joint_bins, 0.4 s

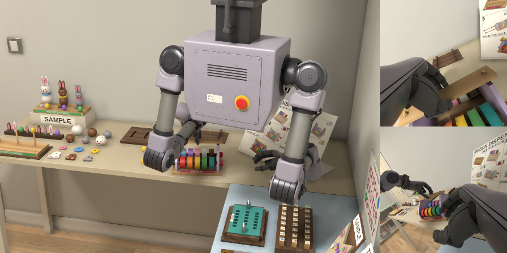R joints -22 -4 114 74 -75 -19, 280 -3 946, -31 86 -40, 89 41 20, 36, tips 15 21 124, 23 73 126, 5 72 125, -11 40 66, -27 38 59. L joints -17 7 120 -4 -60 31, 408 312 936, 16 -13 -98, -92 -39 -9, 24, tips 14 -29 124, 22 -68 125, 5 -68 125, -12 -42 56, -28 -39 51. Torso joints 578. Base. Camera -1366 -480 1849, 83 39 -40, 42 -91 0

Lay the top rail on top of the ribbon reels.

128 128 128 128 128 128 96 128 128 128 128 128 128 128 128 128 128 128 128 128 128 128 128 128 126 128 130 128 69 125 154 139 129 113 132 128 114 134 128 128 127 128 128 127 128 128 128 128
